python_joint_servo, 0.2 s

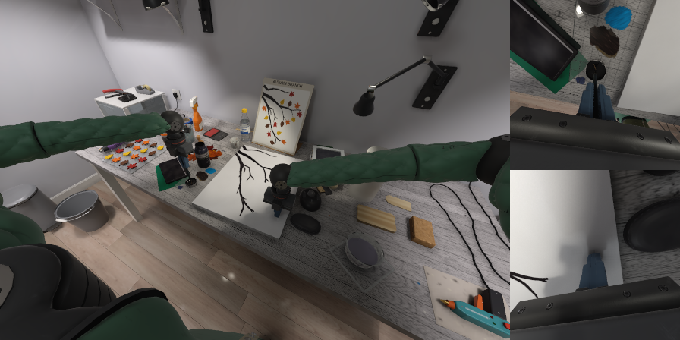R joints 90 17 -111 114 81 -70 102, 576 103 789, 0 0 -100, -6 -100 0, 0. L joints 86 84 -95 115 85 -82 26, 613 555 886, 0 0 -100, -10 -99 0, 7. Torso joints 637. Base. Head 21 41. Camera 140 36 1404, 70 27 -66, 35 -93 0
right.servo_j([1.576, 0.303, -1.946, 1.986, 1.409, -1.223, 1.772])
right.gripper.move(0.000)
left.servo_j([1.498, 1.461, -1.661, 2.006, 1.484, -1.426, 0.447])
left.gripper.move(0.007)
torso.move(0.637)
base.move(0.000, 0.000, 0.000)
head.move(0.363, 0.710)

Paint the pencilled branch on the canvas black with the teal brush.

right.servo_j([1.573, 0.301, -1.949, 1.984, 1.405, -1.221, 1.773])
left.servo_j([1.496, 1.460, -1.660, 2.005, 1.483, -1.425, 0.449])
left.gripper.move(0.000)
